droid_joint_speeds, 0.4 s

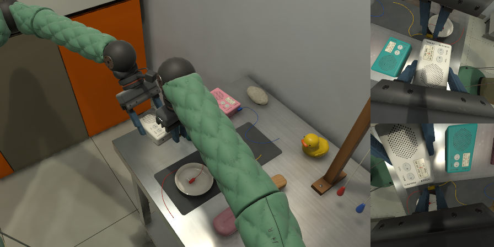R joints 90 34 -83 115 91 -96 -16, 670 -25 92, 3 0 -100, 99 12 2, 17. L joints 84 53 -83 125 96 -57 167, 636 62 80, 7 -61 -79, -99 -13 1, 70. Torso joints 449. Camera 356 -506 773, 38 55 -74, 82 -57 0

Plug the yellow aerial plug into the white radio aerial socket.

[-0.01, -0.05, 0.01, -0.01, 0.00, 0.01, 0.07, 1.00, 0.00, 0.00, 0.00, 0.00, 0.00, 0.00, 0.00, 0.46, 0.000]
